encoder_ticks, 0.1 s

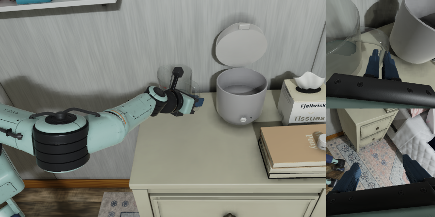R joints -28 3 -16 97 29 63 61, 346 -37 397, 11 74 -67, 87 25 42, 94. L joints 11 72 -86 100 147 21 113, 132 745 73, -6 84 -53, 100 7 0, 13. Torso joints 248. Camera 624 232 645, -61 46 -64, 66 75 -10
1729,2086,1870,3148,2376,2761,2738,94,2169,2866,1072,3191,3718,2290,3335,13,248

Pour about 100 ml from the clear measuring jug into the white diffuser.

1729,2086,1870,3148,2376,2761,2737,94,2153,2823,1063,3205,3684,2284,3326,0,248
